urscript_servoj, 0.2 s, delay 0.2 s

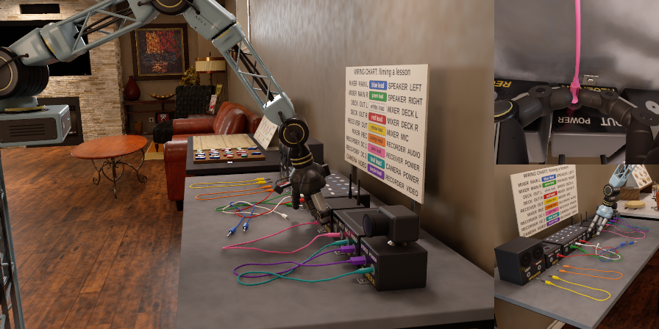R joints 27 63 10 84 -3 17 -105, 843 -267 44, 30 1 -96, 10 99 4, 5, tips 0 -17 158, 30 125 156, 0 11 161, -30 126 155. Torso joints 642. Camera 284 -1398 469, 29 94 -20, 95 -30 -3
servoj([0.4786, 1.1051, 0.1685, 1.4673, -0.0570, 0.3052, -1.8363])
rq_move(246)
set_thumb([0.000, -0.017, 0.158])
set_index([0.030, 0.125, 0.156])
set_middle([0.000, 0.011, 0.161])
set_ring([-0.030, 0.126, 0.155])
set_torso([0.642])

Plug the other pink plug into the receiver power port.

servoj([0.4995, 1.0953, 0.1864, 1.5096, -0.0551, 0.2546, -1.8417])
rq_move(224)
set_thumb([0.000, -0.023, 0.158])
set_index([0.030, 0.125, 0.157])
set_middle([0.000, 0.019, 0.160])
set_ring([-0.030, 0.127, 0.155])
